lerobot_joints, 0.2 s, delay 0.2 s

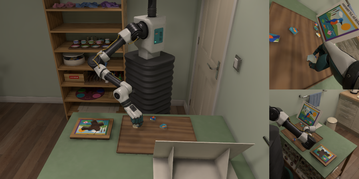R joints -28 55 109 50 -36 -2, 342 -412 77, 2 0 -100, 96 30 2, 18, tips 15 23 124, 15 70 125, 7 44 67, -10 41 59, -21 41 54. Torso joints 446. Base. Camera 1179 -1038 898, -71 52 -48, 60 80 -1
{"j1.pos": -28.2, "j2.pos": 55.1, "j3.pos": 109.0, "j4.pos": 49.6, "j5.pos": -35.6, "j6.pos": -1.5, "grip.pos": 19, "thumb_x.pos": 15.1, "thumb_y.pos": 23.4, "thumb_z.pos": 124.2, "index_x.pos": 14.6, "index_y.pos": 69.5, "index_z.pos": 124.8, "middle_x.pos": 6.5, "middle_y.pos": 43.6, "middle_z.pos": 66.9, "ring_x.pos": -9.5, "ring_y.pos": 41.4, "ring_z.pos": 59.0, "little_x.pos": -21.5, "little_y.pos": 40.5, "little_z.pos": 53.9, "t1.pos": 445.6, "forward.pos": 0.0, "left.pos": 0.0, "turn_left.pos": 0.0}

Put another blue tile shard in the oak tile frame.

{"j1.pos": -33.7, "j2.pos": 53.9, "j3.pos": 110.1, "j4.pos": 24.5, "j5.pos": -34.8, "j6.pos": 33.3, "grip.pos": 3, "thumb_x.pos": 15.3, "thumb_y.pos": 28.6, "thumb_z.pos": 123.3, "index_x.pos": 15.2, "index_y.pos": 65.1, "index_z.pos": 123.9, "middle_x.pos": 6.5, "middle_y.pos": 43.6, "middle_z.pos": 66.8, "ring_x.pos": -9.6, "ring_y.pos": 41.5, "ring_z.pos": 58.7, "little_x.pos": -20.8, "little_y.pos": 39.8, "little_z.pos": 54.7, "t1.pos": 445.7, "forward.pos": 0.0, "left.pos": 0.0, "turn_left.pos": 0.0}
